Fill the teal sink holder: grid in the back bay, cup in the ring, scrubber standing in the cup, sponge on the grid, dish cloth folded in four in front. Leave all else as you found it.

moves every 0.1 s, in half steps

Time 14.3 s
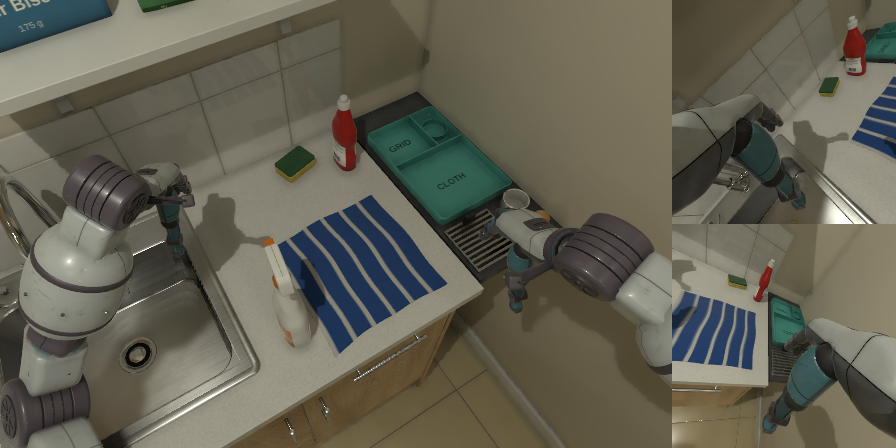C556 R569679348500600500487500599119t521487652i530630654m506630655e652643240 L422677376500600499513499401119t521514652i530370654m506370654e369707297

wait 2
R500502500 L500502500
Re500496500 Le499498496
hold
Re501488499 Le497494494
Re503486500 L500502500e498494491
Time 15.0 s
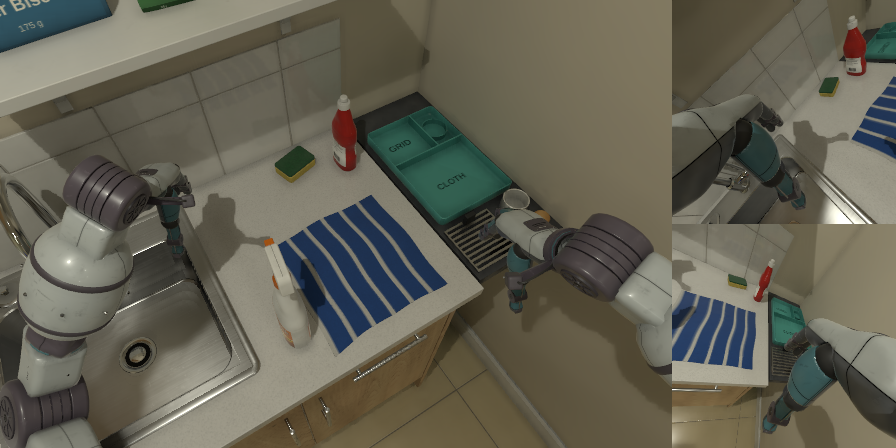C556 R569679348500600499487501599119t521487652i530630654m506630655e652642240 L422678376500600499513499401119t521514652i530370654m506370654e368707297

Re503482500 Le496492490
R500502500e503482500 Le496494490
Re503482500 Le495492488
Re503478500 Le495490486
Re503476500 Le495488486
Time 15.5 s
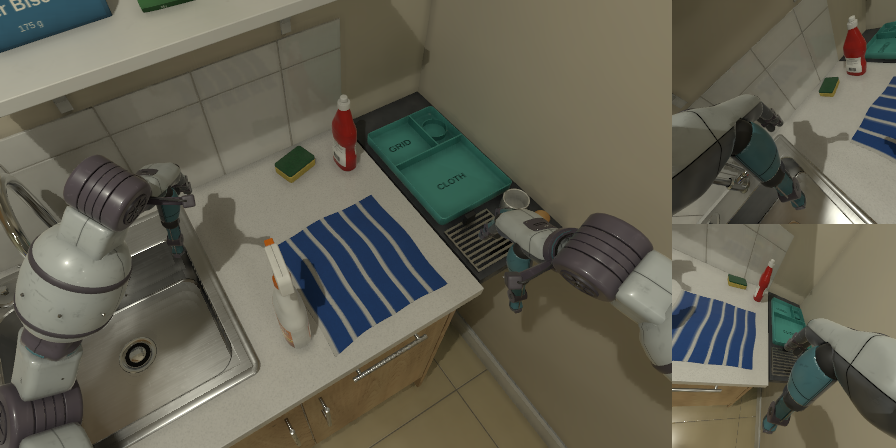C556 R569679348500600499487501599119t521487652i530630654m506630655e653637240 L422678376500600499513499401119t521514652i530370654m506370654e368704294

R500502500e503474500 Le495488486
Re503474500 Le494488484
Re504472502 Le494486484
Re504470502 Le495484483
Re504468502 L500502500e494484481
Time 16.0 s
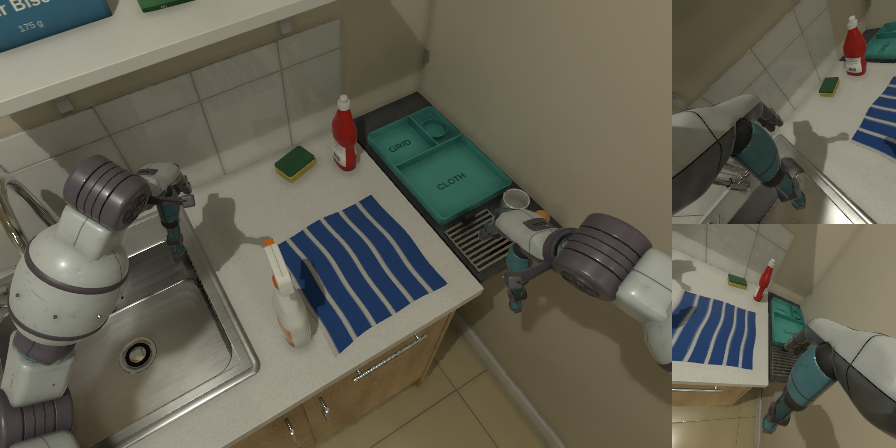C556 R569679348500600499487501599119t521487652i530630654m506630655e653630240 L422678376500600499513499401119t521514652i530370654m506370654e366700290

R500502500e504468502 Le494484481
Re503466503 Le494482481
Re503464503 Le492480480
Re503464503 Le492480480
R500502500e501464504 Le494480481
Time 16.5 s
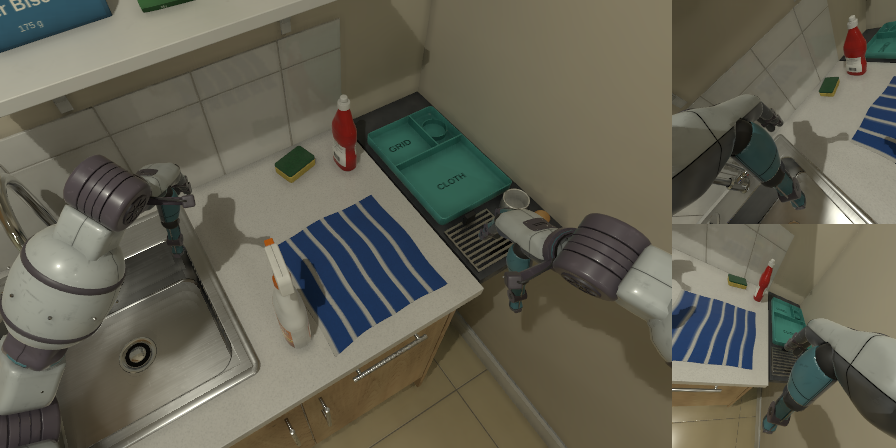C556 R569679348500600499487501599119t521487652i530630654m506630655e654621240 L422678376500600499513499401119t521514652i530370654m506370654e365696285

Re501464504 Le494480481
Re501464504 Le494480481
Re501464504 Le494480481
Re500464506 Le497480481
Re501462507 L500502500e495478480
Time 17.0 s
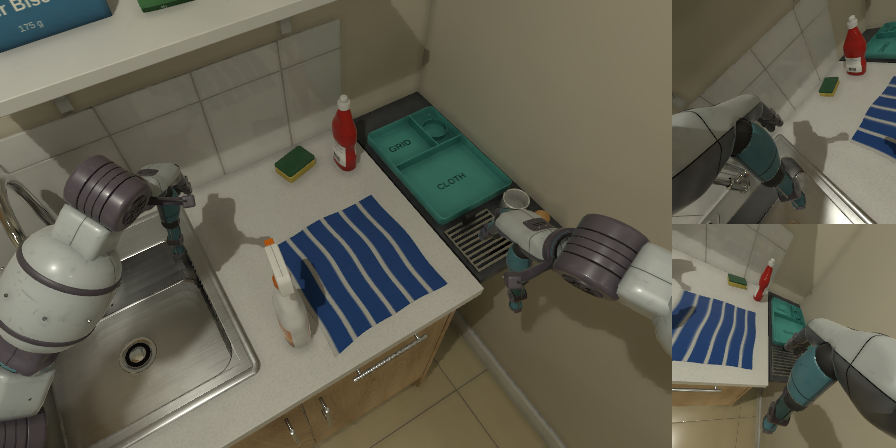C556 R569680348500600499487501599119t521487652i530630654m506630655e654612241 L422678376500600499513499401119t521514652i530370654m506370654e363691281

R500500500e500460508 Le495476480
Re498458507 Le494474479
Re497460508 Le495474480
Re497460508 Le497474479
R500500500e497458511 Le497474479
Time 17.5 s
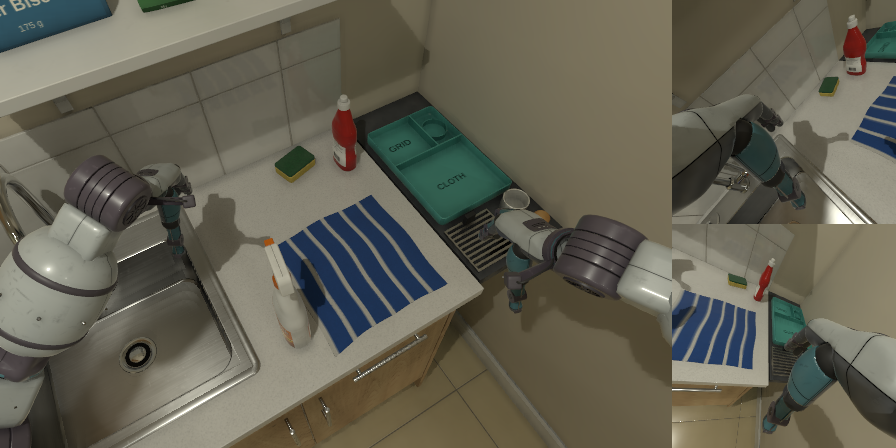C556 R569680348500600499487501599119t521487652i530630654m506630655e654602243 L422678376500600499513499401119t521514652i530370654m506370654e362684275

Re497454511 Le498472477
Re495452513 Le498468474
Re492450512 Le498464474
Re491450514 Le498464474
Re491452514 Le501466475
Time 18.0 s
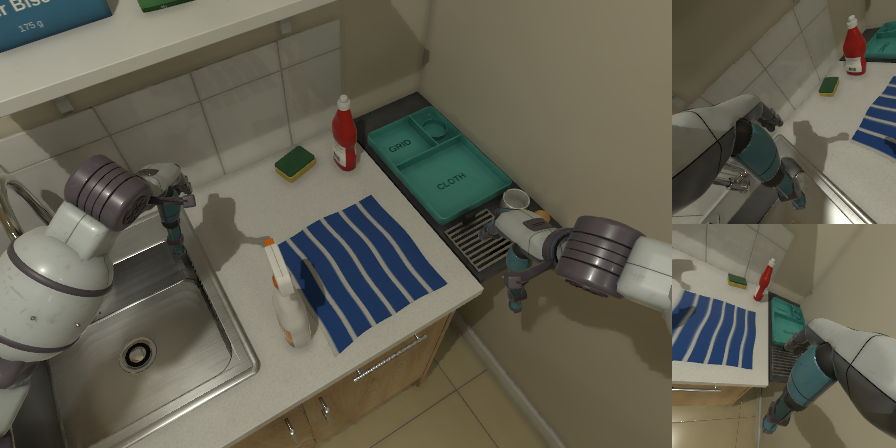C556 R569680348500600499487501599119t521487652i530630654m506630655e652589246 L422678376500600499513499401119t521514652i530370654m506370654e362676269

Re489452515 Le503464473
Re488454514 Le504464475
R500500500e490460512 L500500500e504468478
R500500500e491468511 Le504472480
Re491472508 Le504474483
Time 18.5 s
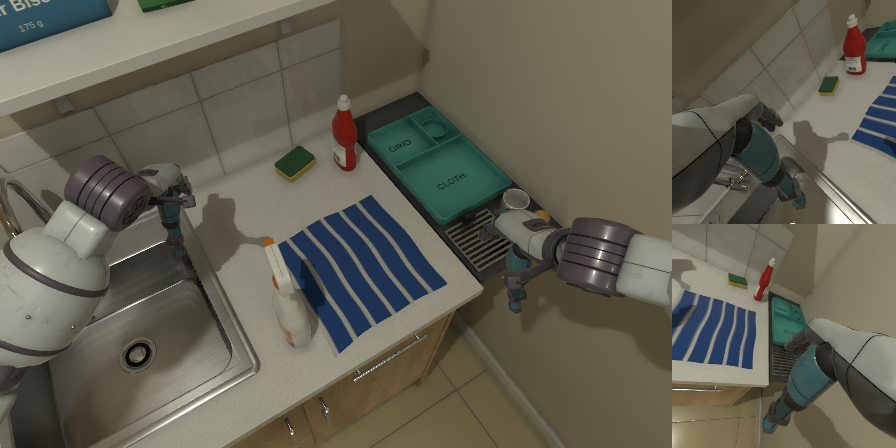C556 R569680348500600499487501599119t521487652i530630654m506630655e650579249 L422678376500600499513499401119t521514652i530370654m506370654e363668264

R500496500e491474505 L500496500e505476485
R500496500e493478504 Le505478487
Re494480503 Le503480489
R500496500e494484503 L500496500e503484489
R500496500e496488501 L500496500e503488492
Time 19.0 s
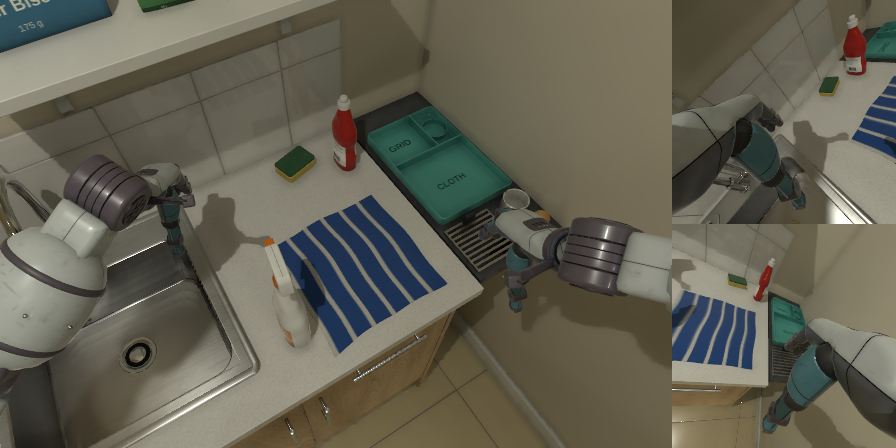C556 R569680348500600499487501599119t521487652i530630654m506630655e647573251 L422678376501600499513499401119t521514652i530370654m506370654e364663260

Re497490500 Le503488494
hold
hold
hold
hold
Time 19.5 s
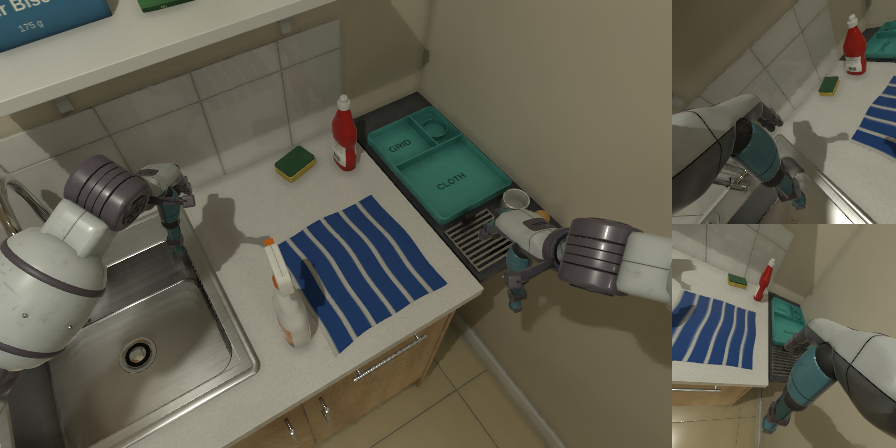C556 R569680348500600499487501599119t521487652i530630654m506630655e647572251 L422678376501600499513499401119t521514652i530370654m506370654e364661259

R503496500
R506496500501500499500
R513494502
R517490504503502497500e515512486
R524488505504504499500
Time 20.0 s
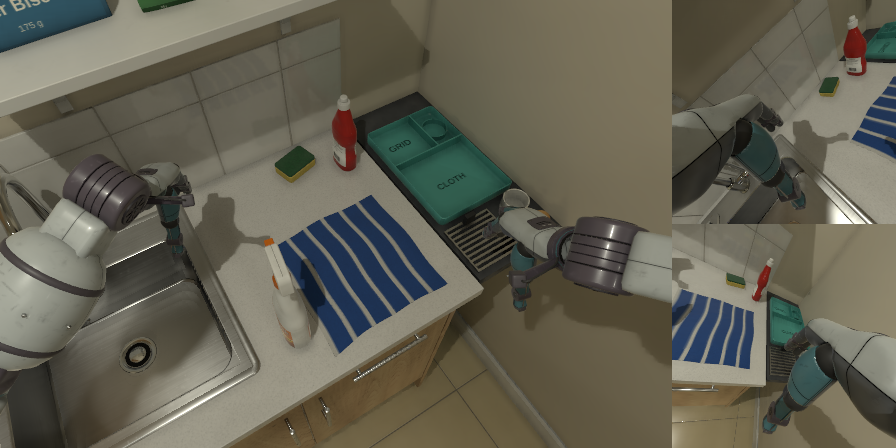C556 R571679348501600500488500599119t521487652i530630654m506630655e648573250 L422678376501600499513499401119t521514652i530370654m506370654e364661259

R529488505504504499500
R537490504504504499500e525528474
R541488506506504497500e533536467
R545486505506504497500e534540463
R551484505506504497500e533542462
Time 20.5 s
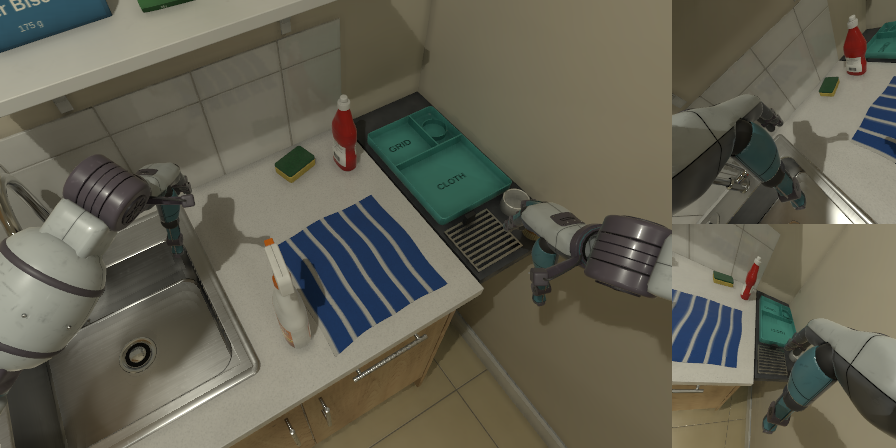C556 R580676350502600505491496599119t521487652i530630654m506630655e655580243 L422677376501600500513499401119t521514652i530370654m506370654e364661259

R554490502504506496500e534550463
R555490501506506495500e534556460
R555490501506506495500e531556460
R558496498504506496500e532562457
R558496498504506496500e530574459 L500498500
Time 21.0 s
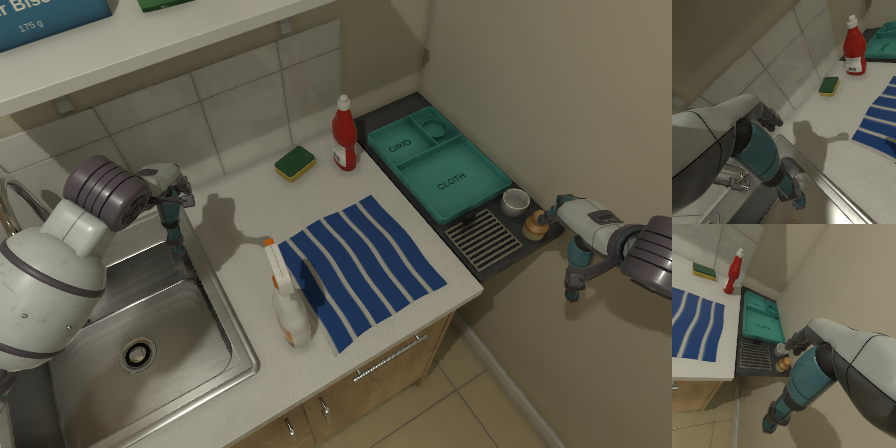C556 R594674351506599509496492600119t521487652i530630654m506630655e664594233 L422678376501600499513499401119t521514652i530370654m506370654e364661259

R557498497503506497500
R557506494503506497500
R554508494503506497500
R551512494503506497500
R547514492501506499500
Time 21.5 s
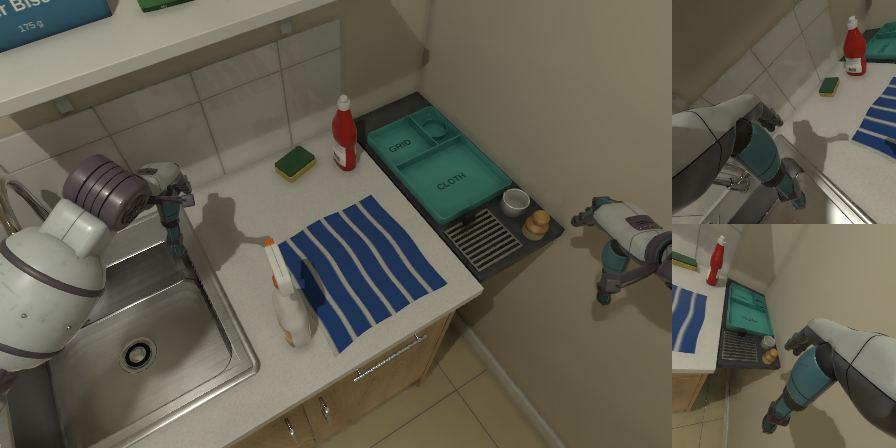C556 R606674350508599511500489599119t521487652i530630654m506630655e670615222 L422678376501600499513499401119t521514652i530370654m506370654e364661259

R543520490499506499500
R537524490499506499500
R530526491499504499500e497592479
R524528491497502500500e489602485
R517530492496502501500e485600489
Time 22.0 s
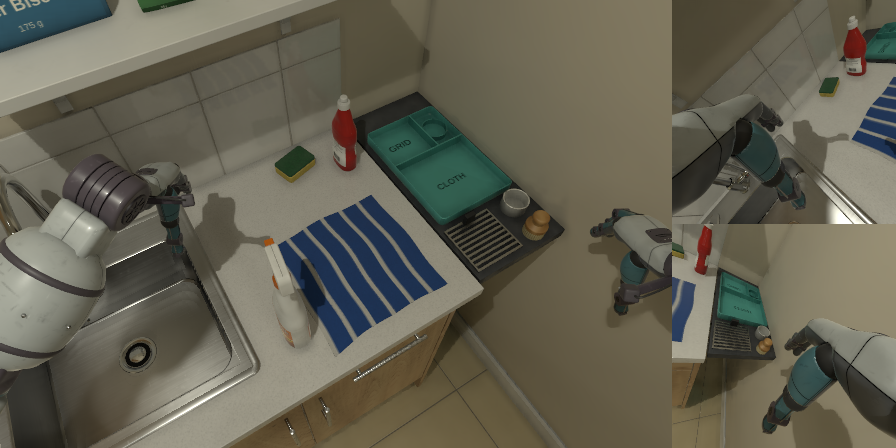C556 R617681347508599510504490599119t521486652i530630654m506630655e669641217 L422678376501600499513499401119t521514652i530370654m506370654e364661259

R513530493e480594494
R507534493496502501500e476592498
R500536494496500501500e472592502
R494530497496498501500e469586504
R490532498494498503500e467582509
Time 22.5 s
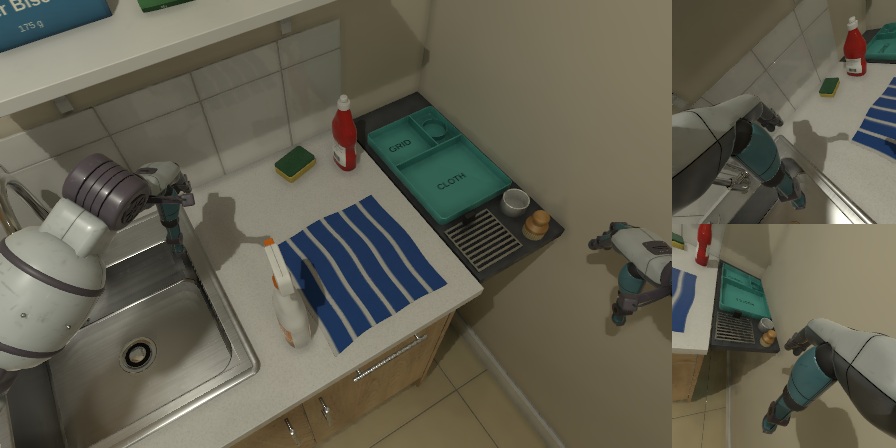C556 R618688346506600507505493600119t521487652i530630654m506630655e663664216 L422677376500600500513500401119t521514652i530370654m506370654e364661259

R486530499496498504500e464578511
R483530499496496504500e463572513
R482526501497496503500e463566513
R479524501496496501500e463560515
R477524502496496501500e464554517
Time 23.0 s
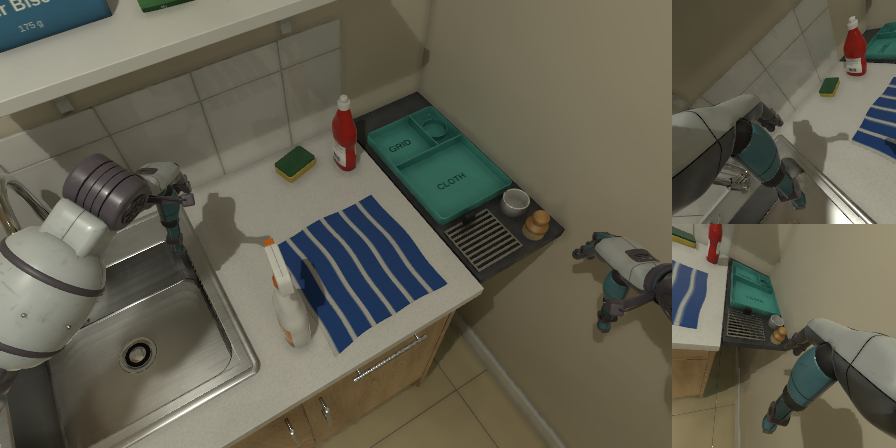C556 R614696346503600503502497600119t521487652i530630654m506630655e654682219 L422678376500600499513499401119t521514652i530370654m506370654e364661259

R479518503497496503500e465546516
R480520502496496504500e468542513
R480514502497496503500e471536513
R483512502e475530512
R486508502499498501500e480524510
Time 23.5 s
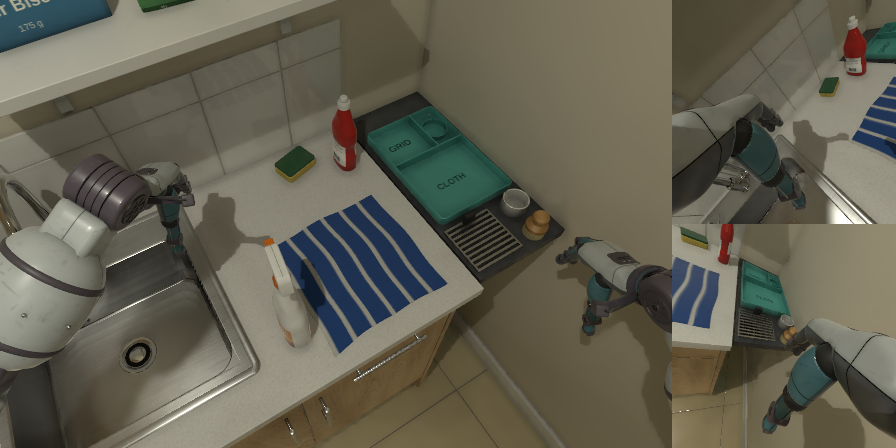C556 R609700346501600501499499600119t521487652i530630654m506630655e646692222 L422677376500600499513499401119t521514652i530370654m506370654e364661259

R489506502499498501500e486516508
R493504501499498501500e488510505
R496502498e494506503
hold
hold
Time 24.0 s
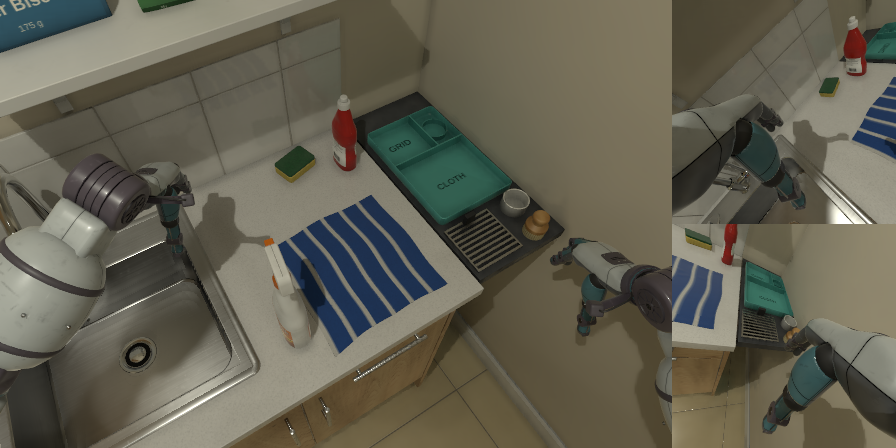C556 R607701346500600500498500600119t521487652i530630654m506630655e644695223 L422678376501600499513499401119t521514652i530370654m506370654e364661259

hold
hold
R500502500
Re483518505
Re461542511
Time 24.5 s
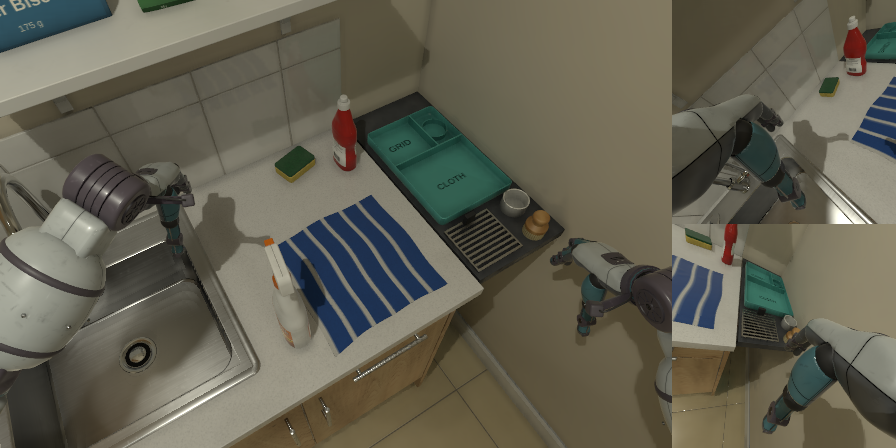C556 R607701346500600500498500600119t521487652i530630654m506630655e643696224 L422677376501600499513499401119t521514652i530370654m506370654e364661259

Re443556517
Re438558521
Re435552524
Re434550526
Re432546527
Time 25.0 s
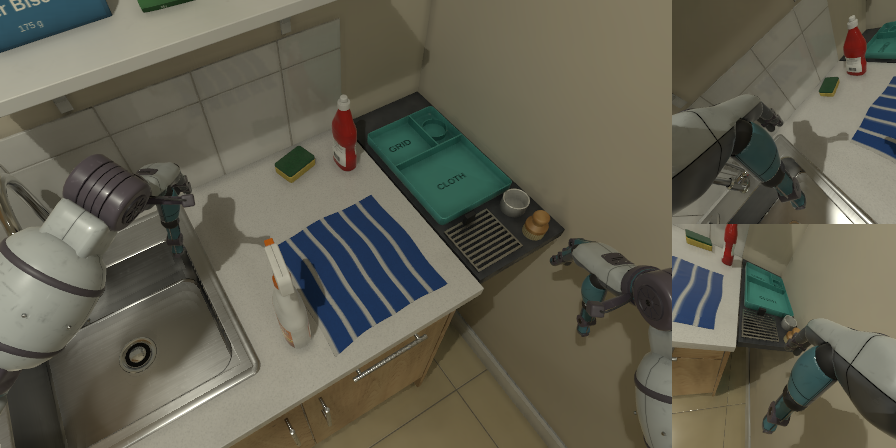C556 R607700346500600500498500600119t521487652i530630654m506630655e627710228 L422677376501600499513499401119t521514652i530370654m506370654e364661259

Re431542528
R499502501e431538528
Re431534531
Re429532532
Re445524526
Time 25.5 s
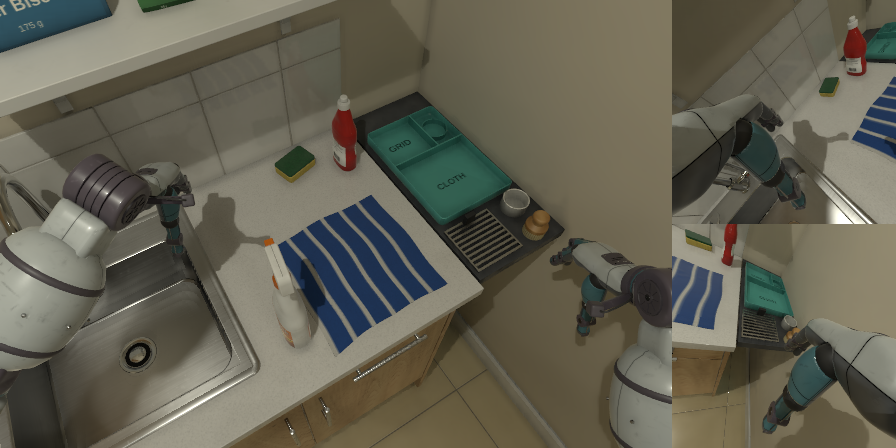C556 R607701346499600500498500600119t521487652i530630654m506630655e610720235 L422678376500600499513499401119t521514652i530370654m506370654e364661259

hold
hold
hold
R499500499
hold
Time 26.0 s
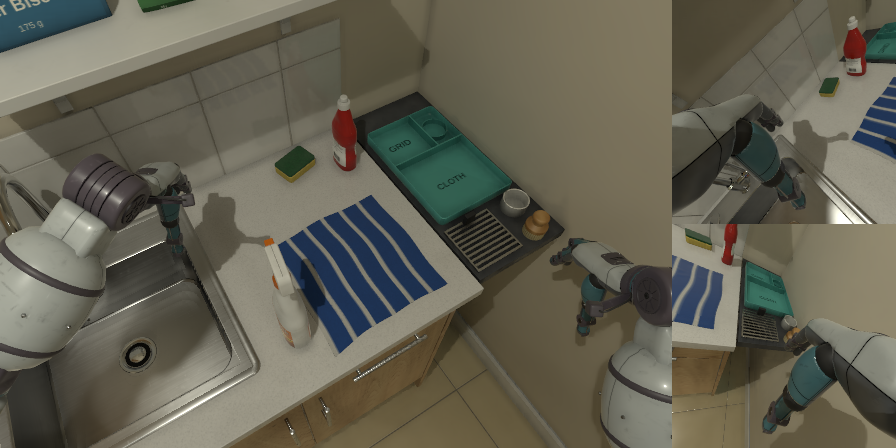C556 R607701346500600500498500600119t521487652i530630654m506630655e606721237 L422677376500600499513499401119t521514652i530370654m506370654e364661259

L501502501 B500499502
L503500503500502500500 B500497503
L506500503 B501496504
L507498505500502500500 B501495505
L508500503500502500500 B501494506
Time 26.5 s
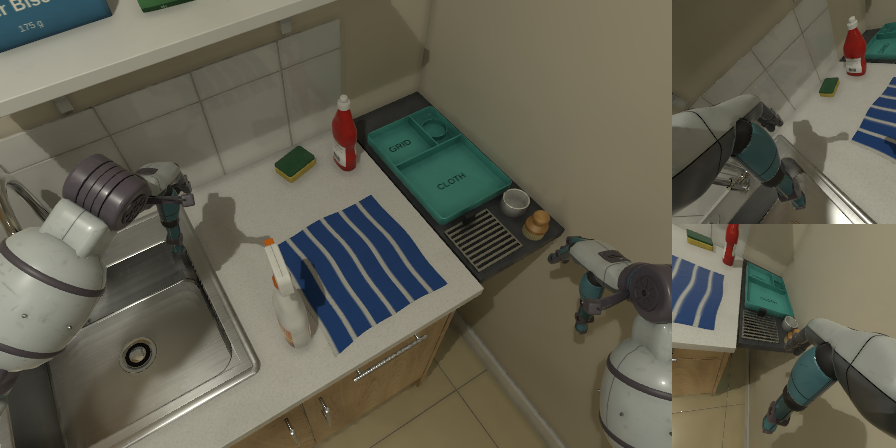C556 R606701348500600500497500600119t521486652i530630654m506630655e607721238 L422677376501600499513499401119t521514652i530370654m506370654e365661259

L507500505500504500500 B500493508
L508500506500504500500 B501492509
L510500507500504500500 B501492510
L512500508500504500500 B501491510
R501502501 L511502509500504500500 B501490511
